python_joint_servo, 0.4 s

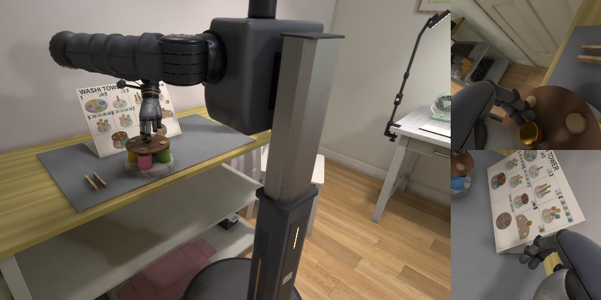R joints 63 60 -57 113 89 -67 -12, 495 -198 247, 0 0 -100, 52 86 0, 54, tips 15 12 125, 24 81 125, 7 82 126, -10 40 66, -22 40 59. L joints 90 33 -112 105 108 -98 -141, 380 188 130, 0 0 -100, 86 -51 0, 32, tips 15 -23 125, 24 -70 125, 6 -70 125, -10 -42 59, -22 -40 54. Torso joints 765. Base. Camera -490 569 550, 67 -59 -45, -64 -77 4
right.servo_j([1.103, 1.054, -0.998, 1.964, 1.548, -1.168, -0.213])
right.gripper.move(0.054)
right.move_thumb(0.015, 0.012, 0.125)
right.move_index(0.024, 0.081, 0.125)
right.move_middle(0.007, 0.082, 0.126)
right.move_ring(-0.010, 0.040, 0.066)
right.move_little(-0.022, 0.040, 0.059)
left.servo_j([1.574, 0.582, -1.953, 1.829, 1.886, -1.703, -2.469])
left.gripper.move(0.032)
left.move_thumb(0.015, -0.023, 0.125)
left.move_index(0.024, -0.070, 0.125)
left.move_middle(0.006, -0.070, 0.125)
left.move_ring(-0.010, -0.042, 0.059)
left.move_little(-0.022, -0.040, 0.054)
torso.move(0.765)
base.move(0.000, 0.000, 0.000)

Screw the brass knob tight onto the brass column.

right.servo_j([1.110, 1.053, -0.995, 1.965, 1.552, -1.175, -0.210])
right.move_index(0.024, 0.080, 0.125)
right.move_middle(0.007, 0.081, 0.126)
right.move_little(-0.021, 0.040, 0.059)
left.servo_j([1.549, 0.774, -1.905, 1.786, 2.101, -1.455, -1.983])
left.move_index(0.024, -0.071, 0.125)
left.move_middle(0.006, -0.071, 0.125)
left.move_ring(-0.010, -0.041, 0.064)
left.move_little(-0.021, -0.039, 0.058)
torso.move(0.762)
